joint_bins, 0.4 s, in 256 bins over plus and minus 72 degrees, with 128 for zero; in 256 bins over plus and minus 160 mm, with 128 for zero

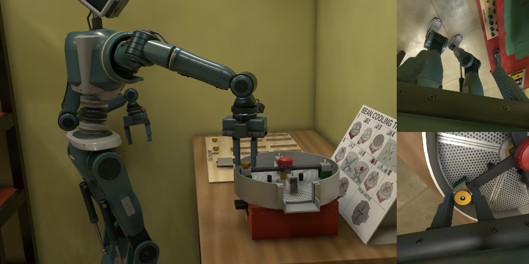R joints 60 110 -90 65 -68 70 -87, 141 -755 178, 0 0 -100, 61 -79 0, 33. L joints -22 14 -12 135 22 -105 50, 227 156 37, 0 -24 -97, 44 -87 22, 110. Torso joints 485. Base. Camera -549 -1676 549, 50 83 -24, 85 -52 -5

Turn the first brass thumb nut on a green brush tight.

136 128 124 128 123 131 54 32 128 128 128 128 128 129 128 255 129 128 128 128
